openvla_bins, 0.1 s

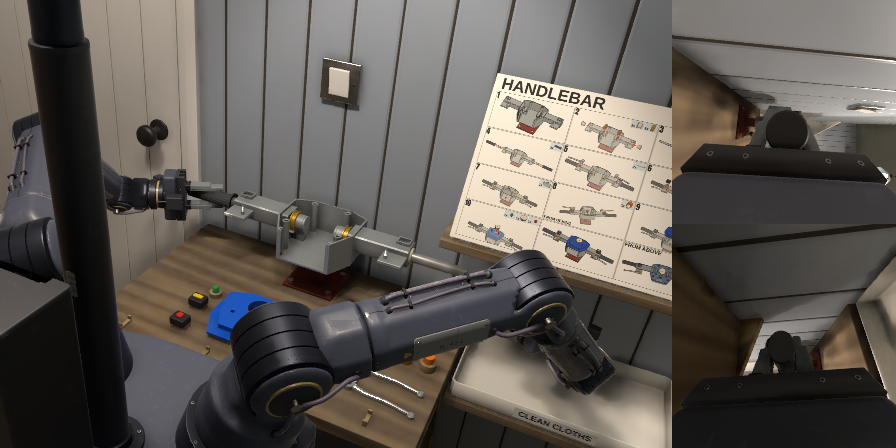R 340 130 1251, -36 -50 79, -9 86 50, 25. L -272 -65 1484, 99 2 13, 9 -86 -50, 32. Base. Camera 850, 9 -86 -50

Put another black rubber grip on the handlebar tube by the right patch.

128 128 128 128 128 128 51 130 129 127 128 128 128 70 128 128 128
